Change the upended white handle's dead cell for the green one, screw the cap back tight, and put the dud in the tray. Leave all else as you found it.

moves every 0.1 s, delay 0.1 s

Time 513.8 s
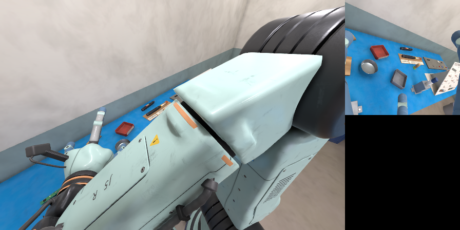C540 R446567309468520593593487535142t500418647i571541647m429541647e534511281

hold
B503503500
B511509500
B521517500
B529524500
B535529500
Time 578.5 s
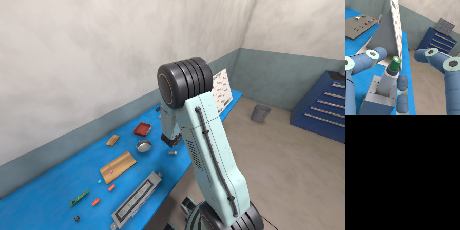C540 R539612389565501576575512435046t500466647i525515647m473515646e507529315

hold
hold
hold
hold
R489493489499499500500
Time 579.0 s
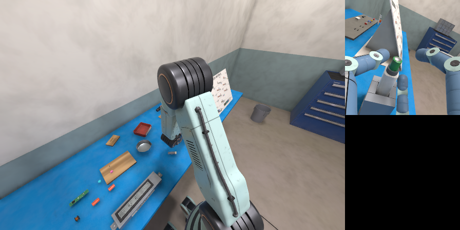C540 R539612389565501576575512435044t500470647i526515647m474515646e507529315

R479488481498497501500
R476490493494490505500
R477496513489483508500
R478499522485478507500
R477500523484476504500
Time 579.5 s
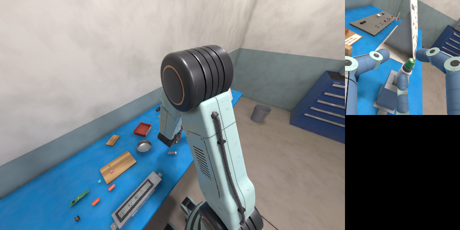C540 R528609389549515586585511449044t500470647i526515647m474515646e510522303

R477501520483475500500
R478502517481473496500
R481503512480473491500
R483505509479472487500
R486507510479472483500
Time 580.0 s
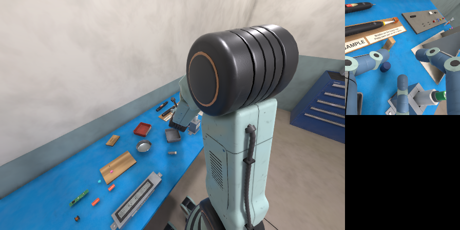C540 R515611398509545589599492493044t500470647i526515647m474515646e521515291

R489509511480473481500
R491509512483477483500
R493508511487482487500
R494507511489484488500
R494507511489483488500
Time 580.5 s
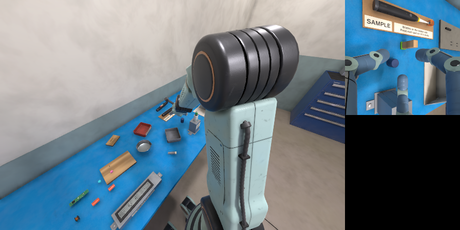C540 R510616404493571571586468541044t500470647i526515647m474515646e522515294

R492510517485475485500
R492512521482467482500
R497511520482464481500
R505509516481463482500
R513507511480463484500
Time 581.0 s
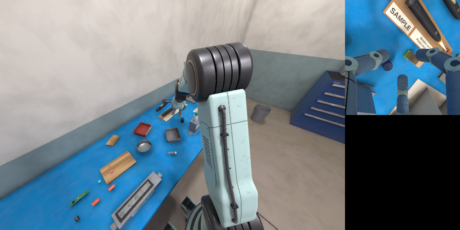C540 R508622413490593536530469590044t500470647i526515647m474515646e522524314

R520506506480463485500
R525510502481465487500
R525516500483471491500
R516522499489483495500
R506524500495494498500
